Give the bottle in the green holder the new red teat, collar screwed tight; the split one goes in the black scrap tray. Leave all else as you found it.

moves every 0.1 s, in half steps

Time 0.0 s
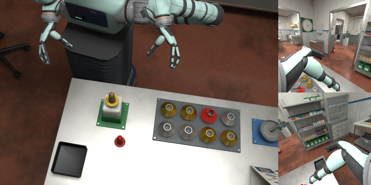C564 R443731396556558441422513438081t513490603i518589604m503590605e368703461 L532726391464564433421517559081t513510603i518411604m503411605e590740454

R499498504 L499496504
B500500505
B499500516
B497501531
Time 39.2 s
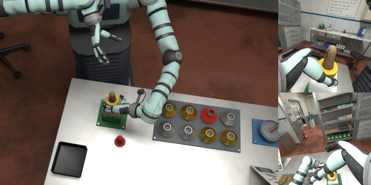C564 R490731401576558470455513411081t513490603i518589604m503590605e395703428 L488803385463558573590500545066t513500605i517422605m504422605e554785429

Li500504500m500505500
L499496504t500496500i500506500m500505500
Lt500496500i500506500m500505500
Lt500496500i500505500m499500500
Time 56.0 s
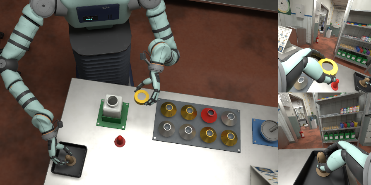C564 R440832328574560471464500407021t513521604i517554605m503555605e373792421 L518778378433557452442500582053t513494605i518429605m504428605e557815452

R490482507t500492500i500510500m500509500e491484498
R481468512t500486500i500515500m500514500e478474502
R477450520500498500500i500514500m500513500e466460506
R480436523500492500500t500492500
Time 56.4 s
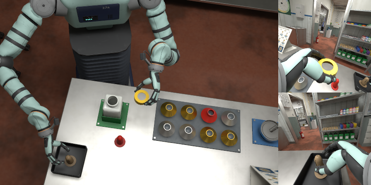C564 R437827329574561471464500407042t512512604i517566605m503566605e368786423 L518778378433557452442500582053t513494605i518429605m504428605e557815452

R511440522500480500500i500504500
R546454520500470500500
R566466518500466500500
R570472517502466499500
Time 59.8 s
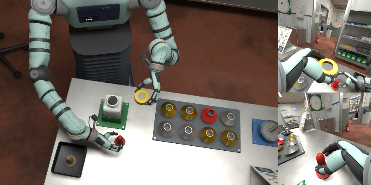C564 R495832350570560538547500412042t513514604i517568605m504569605e409793411 L519778378433557452442500582053t513494605i518429605m504428605e557815452

R504504507
Rt500497500
R499496502
hold
Rt500503500i499497500m500497500
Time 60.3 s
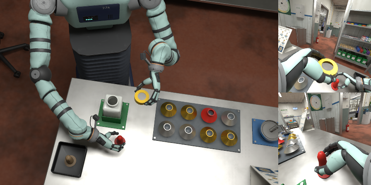C564 R496833350570560538547500412044t512511604i518568605m503568605e410793411 L519778378433557452442500582053t513494605i518429605m504428605e557815452

Rt500505500i499495500m500495500
Ri500495500m500495500
Rt500504500i500495500m500495500
Rt500504500i500494500m500495500
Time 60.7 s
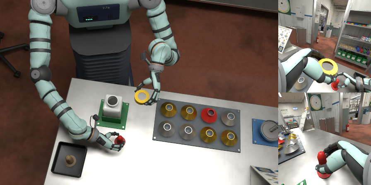C564 R496833350570560538547500412034t513516604i518562605m503562605e410793411 L519778378433557452442500582053t513494605i518429605m504428605e557815452

Ri500494500m500495500
Rt500504500i500494500m500495500
Rt500504500i500494500m500495500
Rt500504500i500494500m500495500
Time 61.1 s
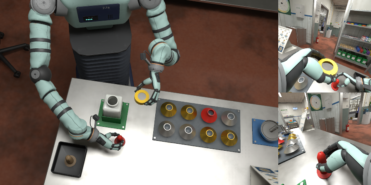C564 R496833350570560538547500412022t513520604i518554606m503556605e410793411 L519778378433557452442500582053t513494605i518429605m504428605e557815452

Rt500504500i500494500m500499500
Rt500502500i500498500
Rt500506498i500497498m500499499
Rt501510497i500494497m500497498
Rt501511497i500493497
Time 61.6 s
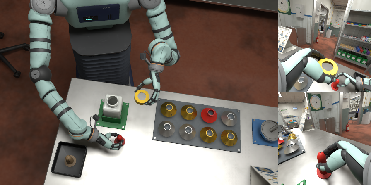C564 R496833350570560538547500412019t513522604i518552605m503555605e410793411 L519778378433557452442500582053t513494605i518429605m504428605e557815452

R499494502m500496499
R499480502
R499462504
R501440502e488464487
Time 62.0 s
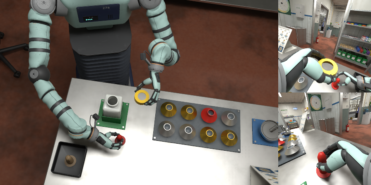C564 R496829350570560538547500412018t513522604i518552605m503554605e408791410 L519778378433557452442500582053t513494605i518429605m504428605e557815452

R499420498e484450482
R498404501500502500500
R498400507500506500500
R493402527500514500500
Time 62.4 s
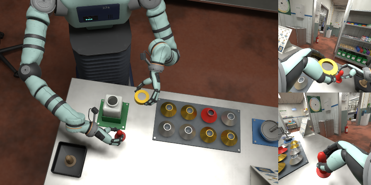C564 R496810349571560536545500411017t513523604i518551605m503554605e402778406 L519778378433557452442500582053t513494605i518429605m504428605e557815452

R488410552500520500500
R485424563500522500500e447370503
R484438563502520499500e462382511
R485444569504520499500e459446516
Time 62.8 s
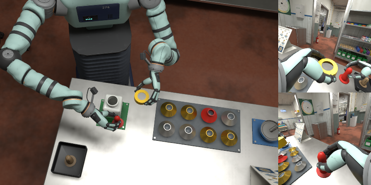C564 R494795359576561525532499405017t513523604i518551605m503554605e389752407 L518777378433557452442500582053t513494605i518429605m504428605e557815452

R486444579502524501500
R481450583500530500500 Lt500474496m500510498
R479472584500532500500
R483494574500528500500
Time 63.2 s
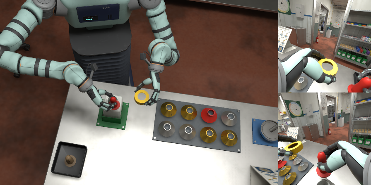C564 R489784378579560507509501400017t513523604i518551605m503553605e379754411 L518778378433557452442500582053t513494605i518429605m504428605e557815452

R489508555498522501500
R496512535500514500500
R498506515500506500500
hold
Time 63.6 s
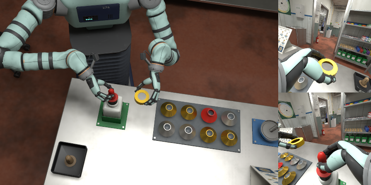C564 R487786385580560498497500400017t513523604i518551605m503553605e379758411 L519778378433557452442500582053t512494605i518429605m504427605e557815452

hold
hold
R500510500
R499522498 Lt503474496
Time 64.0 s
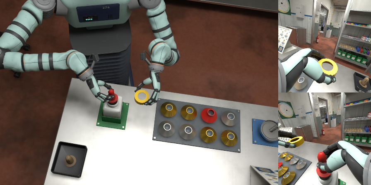C564 R487788385580560498497500400016t513523604i518551605m503553605e379759411 L519778378433557452442500582053t512494605i518429605m504427605e557815452

R499522498
R498518501
R498512501e500506500
R499506502e500502500
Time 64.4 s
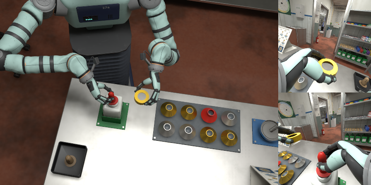C564 R487792385580560498497500400016t513523604i518551605m503553605e379762411 L518778378433557452442500582053t513494605i518429605m504428605e557815452

R499502502e500502500
hold
R501498502
hold
Rt500507498i499495499
Rt500502500i500498500m500499500
Rt500499500i500501500m500501500 Lt500474496m501510498
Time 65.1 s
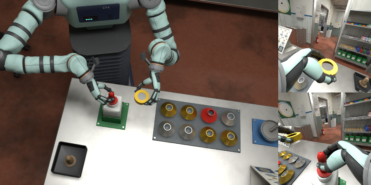C564 R487793385580560498497500400017t513523604i518551605m503553605e379762411 L519778378433557452442500582053t514494605i518429605m504428605e557815452

Rt500499500i500502500m500502500
Rt500498500i500502500m500502500
Rt500498500i500502500m500503500
R497496503t500494500i500507500m500507500 L495496504
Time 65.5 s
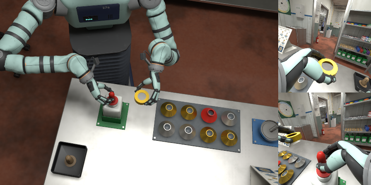C564 R487793385580560498497500400022t513520604i518554605m503556605e379762411 L519778378433557452442500582053t512494605i518429605m504428605e557815452

R486484502t500489500i500513500m500512500 L474498510500496500500
R471470502t500489500i500514500m500512500 L449500517500490500500
R453458504t499493500 L425500522500484500500
R439448504 L410500527500480500500
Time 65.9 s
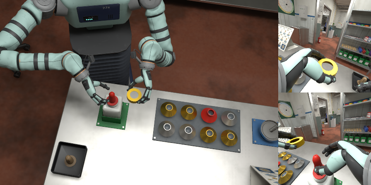C564 R481787385580560498497500400046t513510604i518568605m503569605e373757414 L508778380437557448436500577053t512494605i518429605m504427605e549817449

R424450498500502500500 L408498528500480500500e427498478
R416460492 L416498527500482500500e437492479
R414468486500502500500 L437500521500486500500e446496487
R414476484500502500500 L458500515500492500500t502474496e455500495
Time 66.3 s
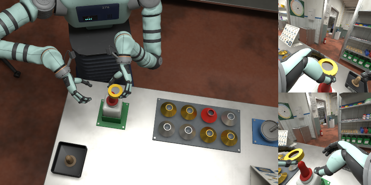C564 R465779383580560497496500400048t512509604i518569605m503570605e358748427 L492779385444557440427500568053t512494605i518429605m504428605e534816445

R413478482500502500500 L480498508e477498499
R416478484500502500500
R430480488500502500500 L503496503500500500500
R447484491500502500500
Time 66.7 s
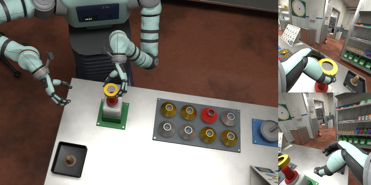C564 R444774378580560495494500400048t512509604i518569605m503570605e348741443 L488779386446557438425500566053t513494605i518429605m504428605e531816445

R471490494
L502498501
hold
hold
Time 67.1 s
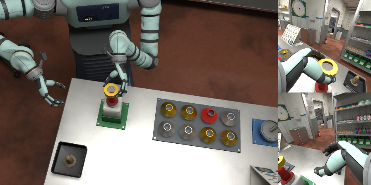C564 R440774377580560495494500400048t512509604i518569605m503570605e346740445 L488779385446557438425500566053t513494605i518429605m504428605e531816445

hold
hold
R503498503
R505498503 Lt503474496
hold
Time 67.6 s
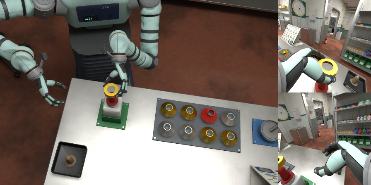C564 R440774377580560495494500400048t512509604i518569605m503570605e347740445 L488779386446557438425500566053t513494605i518429605m504428605e531816445

hold
hold
L502512506500492500500
L502528506500484500500
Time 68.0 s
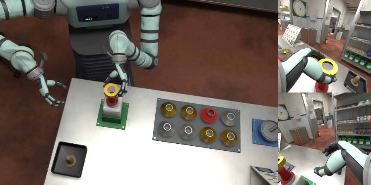C564 R440774377580560495494500400048t512509604i518569605m503570605e347740445 L488780386447557437423500564053t514494605i518429605m504428605e530817446

L499542504500476500500
L499554504500472500500
L499556504500472500500
L499554504500474500500e477526536
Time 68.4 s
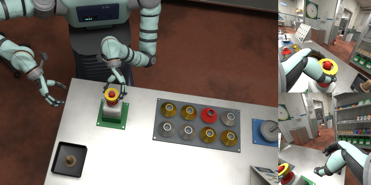C564 R440774377580560495494500400048t512509604i518569605m503570605e347741445 L488790386459557429414500550053t514494605i518429605m504428605e528822452

L501546504500482500500e479524535
L501534504500490500500
L503524503
L502518501
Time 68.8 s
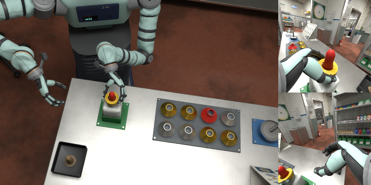C564 R440774377580560495494500400048t512509604i518569605m503570605e347741445 L488800386468557425408501539053t514494605i518429605m504428605e526826458

L502512501
L501506502t500474496
hold
L501498504500502500500
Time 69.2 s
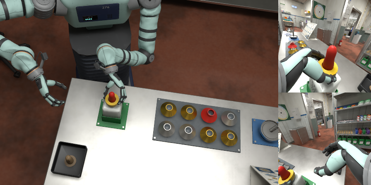C564 R440774377580560495494500400048t512509604i518569605m503570605e347741445 L488803386468557425408500539053t514494605i518429605m504428605e528827458

L503496503500512500500
L504498501500522500500
L506498500501534502500e574486488
L508498498501546502500e590484494
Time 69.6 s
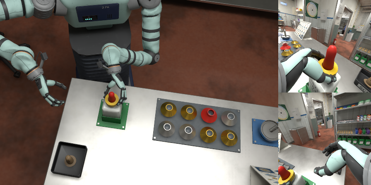C564 R440774377580560495494500400048t512509604i518569605m503570605e347741445 L488803386456558431416500554053t514494605i518429605m504428605e537825457

L508498498500560500500e606476499
L507498496500570500500e627456497
L505498496500574500500e632434496
L505498496500574500500
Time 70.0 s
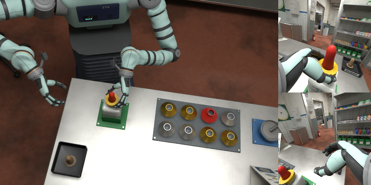C564 R441774377580560495494500400048t512509604i518569605m503570605e347741445 L488803385429558461452500588053t514494605i518429605m504428605e562816457

L505500496501576502500
L503500495501576502500
L503498495502574499500e546418472
L504498493502572499500
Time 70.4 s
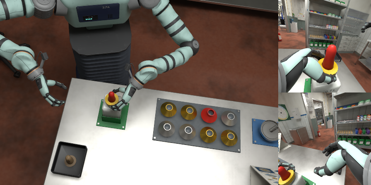C564 R441774377580560495494500400048t512509604i518569605m503570605e347741445 L488803386419558506507500600053t514493605i518428605m505427605e579798454

L502498491501572502500
L500498492501572502500e453490447
L496498495501574502500e432494439
L495498497501574502500
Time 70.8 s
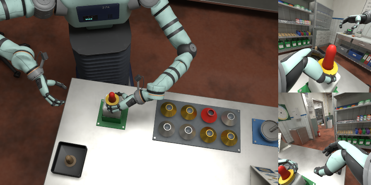C564 R440774377580560495494500400048t512509604i518569605m503570605e347741445 L488803385434557548559500581053t514493605i518428605m504427605e571793443

R501498502 L495496497500564500500
L496496499498552501500
L496496501500538500500
L499496502499526498500
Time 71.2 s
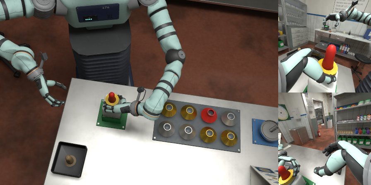C564 R440774377580560495494500400048t512509604i518569605m503570605e347740445 L488803385458557571586500551053t513493605i518428605m504427605e557787431

L501496504499514498500e471494486
hold
hold
hold
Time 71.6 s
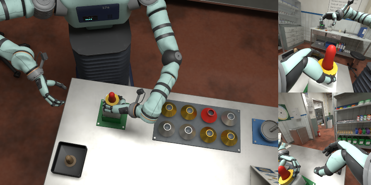C564 R440774377580560495494500400048t512509604i518569605m503570605e346740445 L488803385463557573589500545053t513493605i518428605m504427605e553786429

Lt500487500i500509500m500505500
Lt501500500i500501500m500501500
L501498504500498500500t500501500i500499500m500499500e492510502
Lt500501500i500498500m500498500e490514503
L503498503500498500500t500501500i500498500m500498500
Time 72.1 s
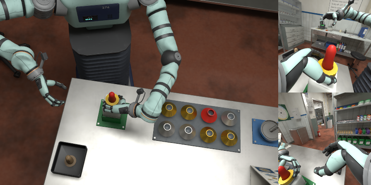C564 R440774377580560495494500400048t512509604i518569605m503570605e346740445 L488803385462557573589500546058t513496605i518426605m504425605e553788430

L502498501500494500500t500502500i500497500m500497500
L503496503498478501500t500506500i500493500m500493500
L506496507498456501500i500494500m500495500
L509496508500432500500i500497500
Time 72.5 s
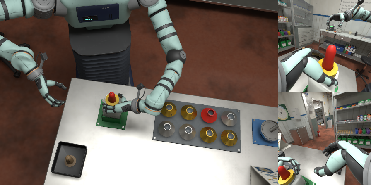C564 R440774377580560495494500400048t512509604i518569605m503570605e346740445 L488803385446558561574499567070t513502605i518420605m504419605e560792435

L509500510502412499500t500501500
L508498512500404500500e575538584
L504498513498404501500e551532572
L498496515498406501500e514546554
